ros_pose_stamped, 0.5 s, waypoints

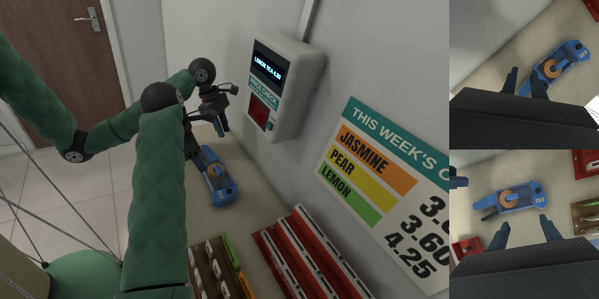R 597 -8 1015, 38 5 -93, 13 -99 0, 62. L 717 147 980, 32 -31 -90, -70 -71 0, 27. Camera 512 -460 1470, 25 70 -67, 96 -27 8
right_pose: {position: {x: 0.5969, y: -0.0076, z: 1.0154}, orientation: {x: -0.979, y: -0.066, z: -0.193, w: 0.014}}
right_gripper: {position: 0.0619}
left_pose: {position: {x: 0.7168, y: 0.1468, z: 0.9799}, orientation: {x: 0.900, y: -0.371, z: 0.211, w: 0.085}}
left_gripper: {position: 0.0269}

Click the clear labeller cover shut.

finished: true
